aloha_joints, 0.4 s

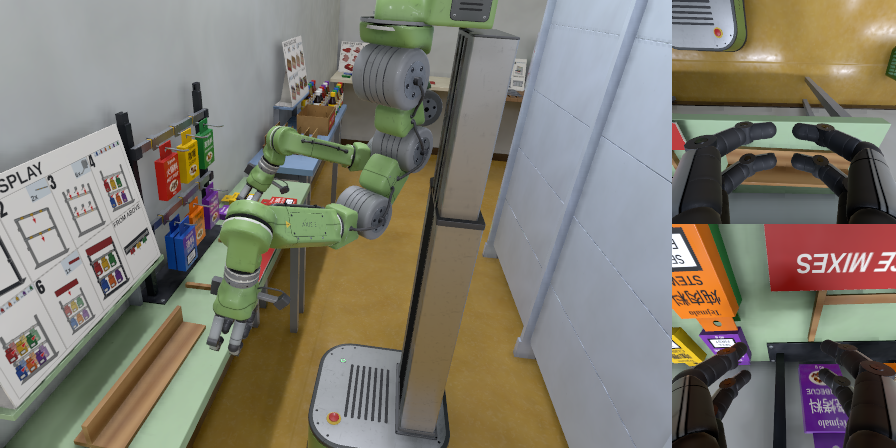R joints -18 -35 55 84 19 -91 -46, 489 -100 103, 49 1 -87, -2 100 1, 82, tips 18 -49 146, 18 49 147, -18 49 147, -18 -48 147. L joints 55 -25 57 78 56 -131 -95, 321 482 112, 17 0 -99, 0 100 0, 15, tips 18 15 130, 18 -15 131, -18 -15 131, -18 16 131. Torso joints 741. Base. Camera 75 1075 698, 9 -88 -47, -99 -14 6
[0.963, -0.441, 0.991, 1.368, 0.978, -2.287, -1.660, 0.12, 0.018, 0.015, 0.130, 0.018, -0.015, 0.131, -0.018, -0.015, 0.131, -0.018, 0.016, 0.131, -0.314, -0.606, 0.961, 1.461, 0.328, -1.583, -0.804, 0.65, 0.018, -0.049, 0.146, 0.018, 0.049, 0.147, -0.018, 0.049, 0.147, -0.018, -0.048, 0.147, 0.741, 0.000, 0.000, 0.000]

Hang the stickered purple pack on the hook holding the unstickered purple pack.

[0.962, -0.441, 0.991, 1.367, 0.977, -2.287, -1.660, 0.11, 0.018, 0.015, 0.130, 0.018, -0.015, 0.131, -0.018, -0.015, 0.131, -0.018, 0.016, 0.131, -0.061, -0.327, 1.062, 1.101, 0.655, -2.006, -0.861, 0.63, 0.018, -0.048, 0.147, 0.018, 0.047, 0.147, -0.018, 0.047, 0.147, -0.018, -0.047, 0.147, 0.741, 0.000, 0.000, 0.000]
